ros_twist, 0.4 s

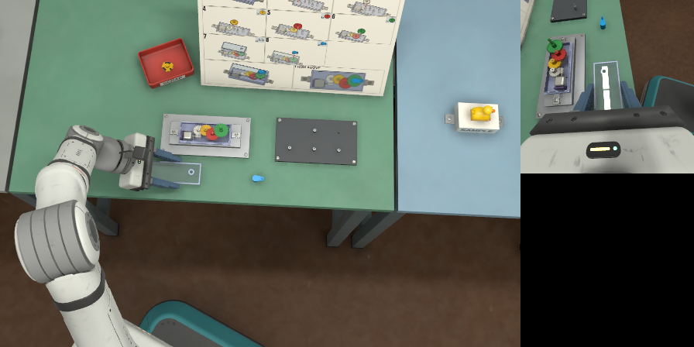R 494 220 25, 30 -64 -70, -91 -42 0, 48. Camera 281 -100 1291, 23 12 -97, 48 -88 1

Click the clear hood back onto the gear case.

twist: {linear: {x: 0.012, y: -0.002, z: 0.055}, angular: {x: 0.00, y: 0.00, z: 0.00}}
gripper: {position: 0.038}
